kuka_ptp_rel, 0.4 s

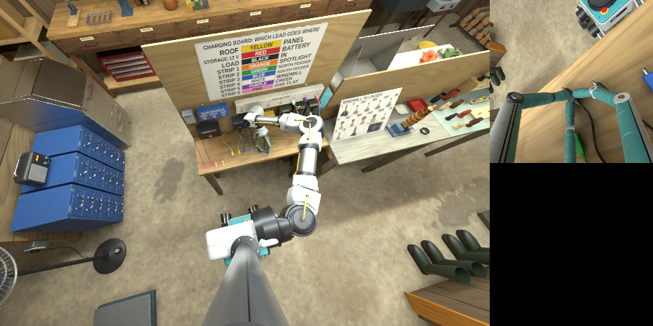R joints 94 34 -120 85 109 -91 23, 498 -290 16, -48 -20 -85, 79 32 -52, 8, tips 0 -9 197, 10 3 198, -11 4 198. Torso joints 428. Base. Camera 39 -21 1048, 36 -9 -93, -24 -97 0

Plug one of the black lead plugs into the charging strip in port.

PTP_REL {A1 -0.70, A2 -2.14, A3 -0.34, A4 -0.96, A5 -0.11, A6 -2.62, A7 -3.11}
GRIP(8.9)
SET_thumb({thumb_x 0.0, thumb_y -1.1, thumb_z 1.0})
SET_index({index_x -1.6, index_y 1.3, index_z -0.3})
SET_middle({middle_x 2.2, middle_y 1.2, middle_z -0.6})
